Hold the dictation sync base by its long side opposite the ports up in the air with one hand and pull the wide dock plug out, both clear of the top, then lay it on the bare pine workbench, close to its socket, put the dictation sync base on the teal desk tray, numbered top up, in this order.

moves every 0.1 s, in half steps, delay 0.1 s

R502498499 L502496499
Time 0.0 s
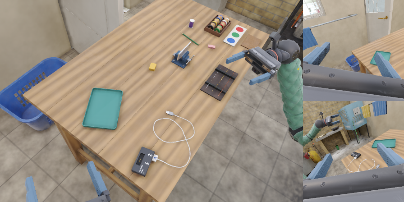C555 R588635379411507456457511589110e709730375 L465618286451507587580543542110e478641117

Re518486507
Re548464513 L503498500
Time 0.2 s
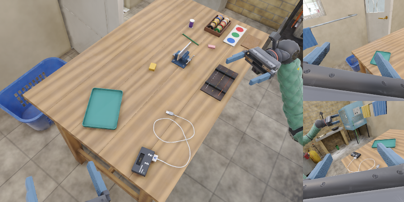C555 R588635379411507456457511589110e711729376 L465618286451507587580543542110e478641117

R504498499e568448519 L504498499
Re570442519
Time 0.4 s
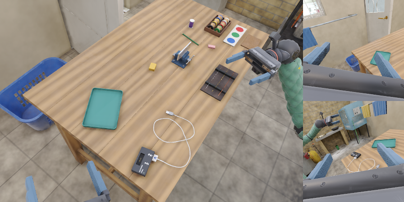C555 R588635379411507456456511589110e718723377 L466618286451507587580543542110e478641117

Re566440517
Re563436517
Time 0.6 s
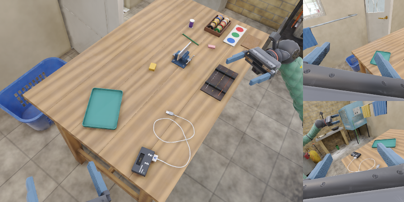C555 R588635379411507455456511589110e722720378 L466618286451507587580543542110e478641116

Re558436516
Re554434514
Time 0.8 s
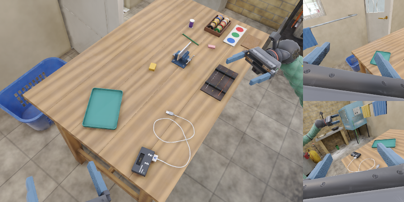C555 R588635379411507456456511589110e732710381 L466618286451507587580543542110e478642117

Re551432514
Re548430513
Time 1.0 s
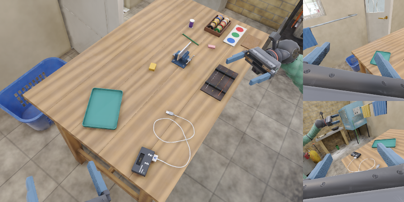C555 R588635379411507456456511589110e735706381 L466618286451507587580543542110e478641117

Re543432513
R502496499e537432512
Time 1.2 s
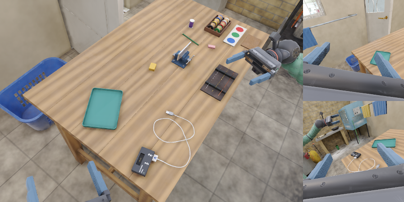C555 R588635379411507456457511589110e741699382 L466618286451507587580543542110e478642117

Re536430510
Re533430510
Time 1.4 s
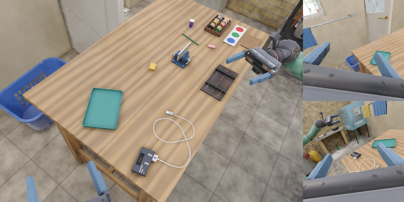C555 R588635379411507456456511589110e746691383 L466618286451507587580543542110e478641117

Re530432510
Re525436509
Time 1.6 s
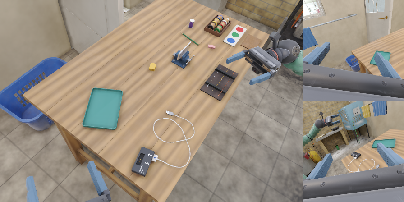C555 R588635379411507456456511589110e750684384 L466618287451507587580543542110e478641117

Re521442507
hold
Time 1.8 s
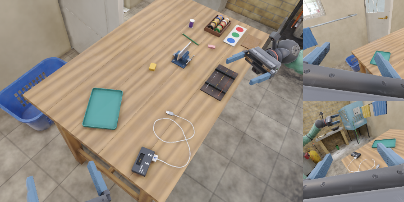C555 R588635379411507456457511589110e754675385 L466618287451507587580543542110e478641117

hold
hold
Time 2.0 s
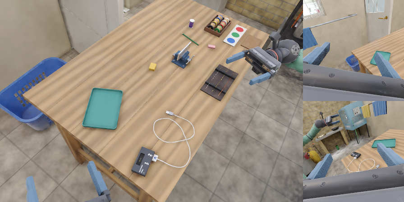C555 R588635379411507456457511589110e754673385 L466618286451507587580543542110e478641117

hold
R486504488503496498460e490464520 L504500502499500498460
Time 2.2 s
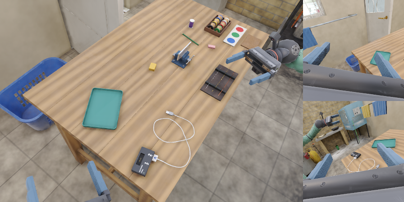C555 R588635379411507456457511589110e754674385 L466618287451507587580543542110e478641117

R470512480508492494460e483434536 L506504505499500498460
R465514481509490495460 L505504506498500497460
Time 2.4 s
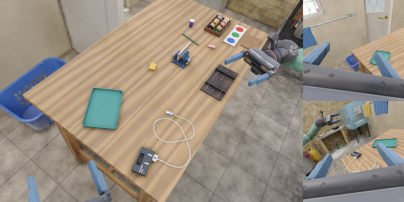C555 R586636378412509454455511589110e754671386 L466619287451508587581542542100e478642117

R472512484508492497460e464494528 L504504505498500497460
R476510486506492495460e457522526 L505502504499500498472
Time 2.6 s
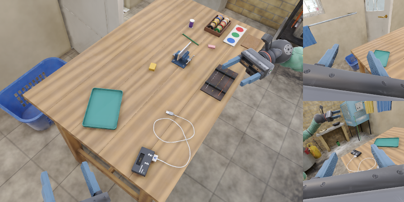C555 R582638376414512451452509587072e751665390 L466620288451509587581542541060e477642118

R478510484508492494460e453538524 L507500502
R477512483508492494460e444550523 L505500504499500498500
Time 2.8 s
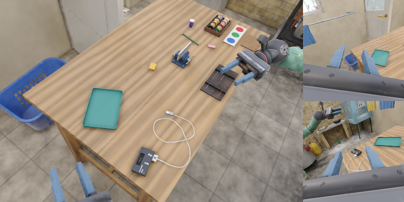C555 R579639375415515449449507586047e747667392 L467620289451510587581541541042e476642119

R471512482508492494477e434556523 L506502505498498497500
R456518476509488493500e405578528 L510508510496498495500
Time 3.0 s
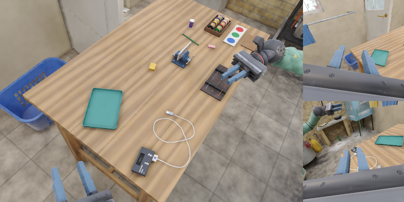C555 R575641373418519446446506584013e738674396 L467621289451511586582541541042e475643121

R440526468515484491500e372592531 L512510516498500494500
R428532462519480488500e360572535 L513514520497500492500
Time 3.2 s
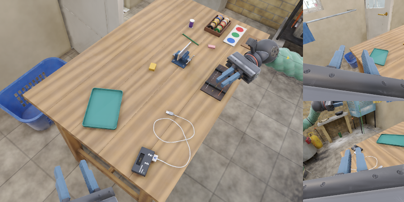C555 R571643371421523443443504582013e733679397 L468622291451513586582540541042e475644122

R421534457520478487500e357544538 L516518523493498491500
R418536457522478486500 L521520527491498489500
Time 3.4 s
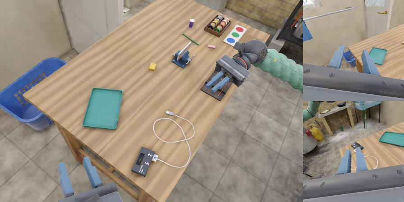C555 R562647367427530439437501577013e718687401 L469624293451516586583538540042e473645125

R414538455523476484500 L525522529491498489500
R414538455523476484500 L525522532493498488500
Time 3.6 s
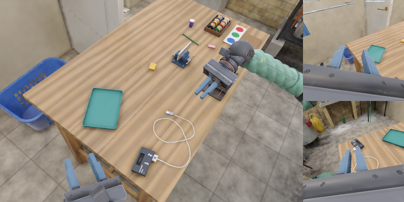C555 R551653361436542435428499570013e695690406 L472627297451522584585535540042e468647133

R413540453523476484500 L526522533493498488500
R414540458522476483500 L526524533490498487500
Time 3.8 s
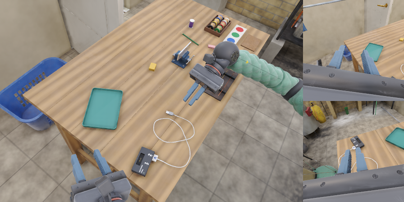C555 R543656357443549434424498564013e687691408 L474629300451525584586533540042e467648136

R414538458522476483500 L526524533490498487500
R417538458522476486500 L525522532491498489500
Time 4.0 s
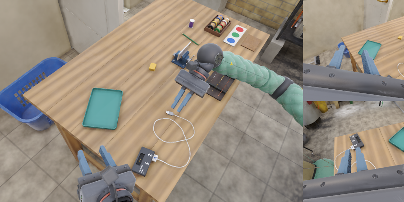C555 R533661353453557433418498557013e672690409 L476632304452531582587530539042e464649143

R418540457523476487500 L523520530491498489500
R424544458520478487500 L524518527493498491500
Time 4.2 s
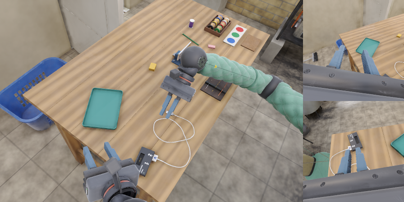C555 R524666348462565434413498549013e657689409 L478635307453535581588528539042e462651149

R438550459515484491500 L521516524494500492500
R457560457511490494500 L519514521494500492500
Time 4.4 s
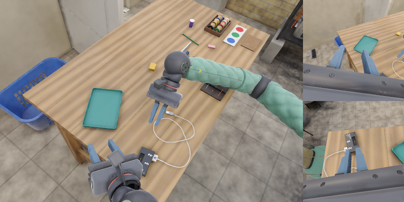C555 R516671344471571436409500541013e644687407 L480637310454539580588526539042e460652155

R471568456 L518510519495498494500
R482566461 L515508516496498495500
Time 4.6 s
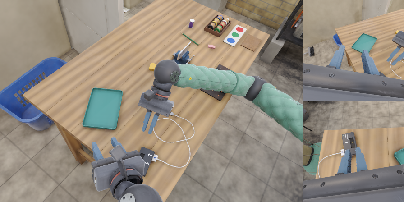C555 R511680338474574438408500538013e636689404 L482639313455543578589523539042e458653161

R490554470 L511506511496500495500
R494534479 L508502507
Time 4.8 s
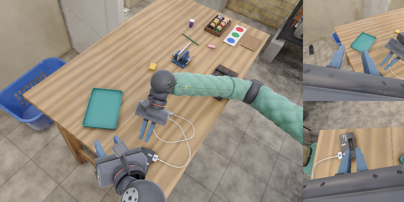C555 R509686335474574438408500538013e635692403 L483640314455544578589523539042e458653162

R499514488
R502502496
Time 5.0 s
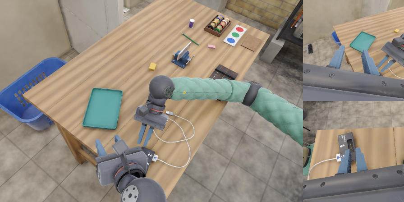C555 R509689333474574438408500539013e635694402 L483641314456545578590522538042e458653163

hold
hold
hold
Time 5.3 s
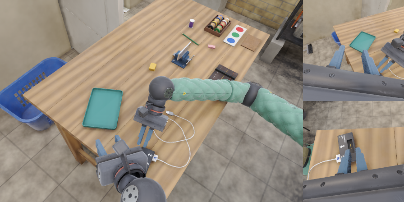C555 R509689333474574438408500539013e635694402 L483641314456545578590522538042e458653163

hold
R506496501 L504496499
R506494501 L506494501
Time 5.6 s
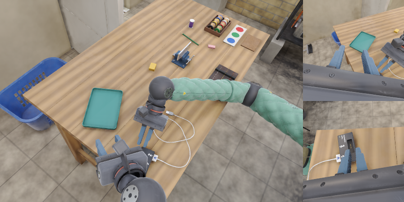C555 R509689333474574438408500539013e635694402 L484641315456545578590522538042e458653163

hold
hold
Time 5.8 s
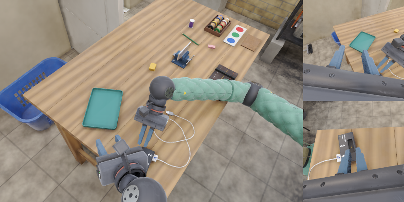C555 R509688333474574438408500539013e635694402 L484640315456545578590522538042e458653164

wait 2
Re501474512
Re506450524
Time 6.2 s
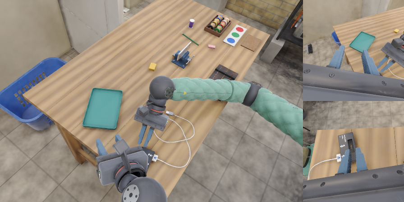C555 R509689333474574438408500539013e636692403 L484640315456545578590522538042e458653164

Re508442527
Re506446524
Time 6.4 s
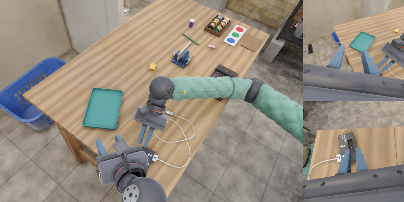C555 R509688333474574438408500539013e636688404 L484640315456545578590522538042e458653164

Re504444522
Re502454516
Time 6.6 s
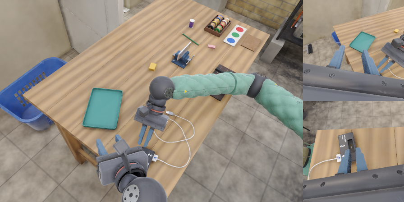C555 R509688333474574438408500539013e638679409 L484640315456545578590522538042e458653164

hold
hold
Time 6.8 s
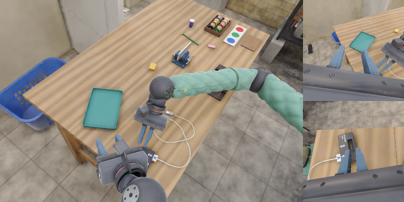C555 R509688333474574438408500539013e639676410 L484640315456545578590522538042e458653164

hold
hold
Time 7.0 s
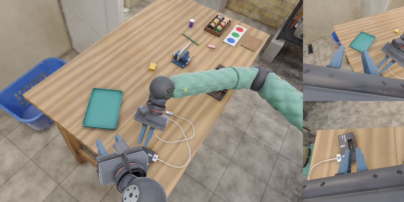C555 R509688333474574438408500539013e639676410 L484640315456545578590522538042e458653164

R497514487500498500500
R490528475
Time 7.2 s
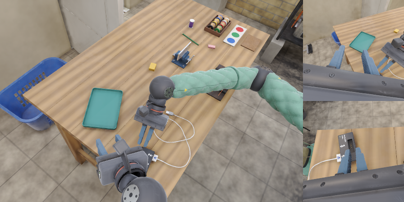C555 R509690332474574438408500538013e638676409 L484640315456545578590522538042e458653164

R487536470500498500500
R490534475500498500500
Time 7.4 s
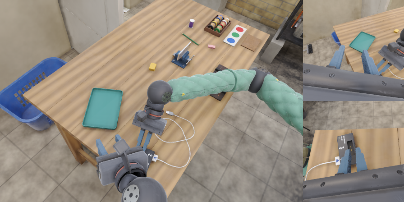C555 R507694329475574437407500538013e636679408 L484640315456545578590522538042e458653164

R495530481
R499524488
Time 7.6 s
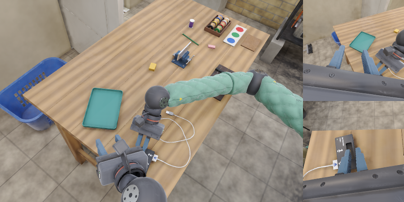C555 R506697327475574437407500537013e635681407 L484640315456545578590522538042e458653164

R501516494
R502508499
